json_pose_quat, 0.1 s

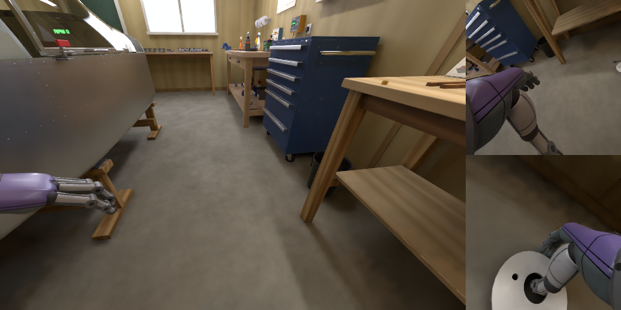R 281 -388 27, 0 -7 -100, -3 -100 7, 54, tips 15 12 124, 24 82 125, 6 81 125, -10 40 66. L 417 268 670, 0 0 -100, -71 70 0, 96, tips 15 26 115, 22 -118 116, 4 -119 117, -12 -120 113. Base. Head 0 34. Camera 294 0 907, 83 0 -56, 0 -100 0
{"right": {"position": [0.281, -0.388, 0.027], "rotation": [0.034, 0.999, -0.013, 0.001], "gripper": 0.054, "thumb": [0.015, 0.012, 0.124], "index": [0.024, 0.082, 0.125], "middle": [0.006, 0.081, 0.125], "ring": [-0.010, 0.040, 0.066]}, "left": {"position": [0.417, 0.268, 0.670], "rotation": [0.000, 0.384, -0.923, 0.000], "gripper": 0.096, "thumb": [0.015, 0.026, 0.115], "index": [0.022, -0.118, 0.116], "middle": [0.004, -0.119, 0.117], "ring": [-0.012, -0.120, 0.113]}, "base": [0.000, 0.000, 0.000], "head": [0.001, 0.600]}

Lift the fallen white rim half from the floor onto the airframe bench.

{"right": {"position": [0.281, -0.388, 0.020], "rotation": [0.034, 0.999, -0.014, 0.000], "thumb": [0.014, 0.012, 0.124]}, "left": {"thumb": [0.014, 0.027, 0.115], "index": [0.022, -0.118, 0.115]}}
